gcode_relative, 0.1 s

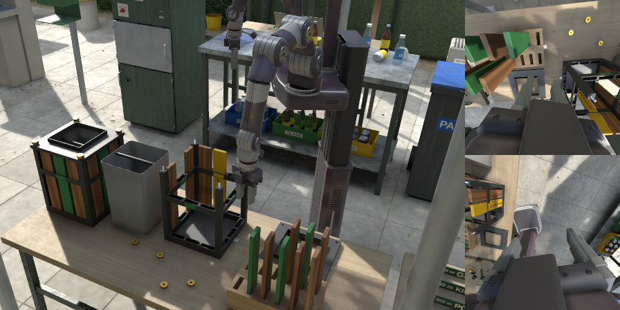R 301 -283 618, 0 0 -100, 0 -100 0, 94. L 269 489 420, 1 -1 -100, 75 -67 1, 37. Base. Camera 347 1718 1323, -2 -86 -51, -100 1 2

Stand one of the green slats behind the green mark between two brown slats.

T2 G91 G1 X-6.7 Y19.9 Z-1.0 A0.0 B0.0 C3.4 S37.8
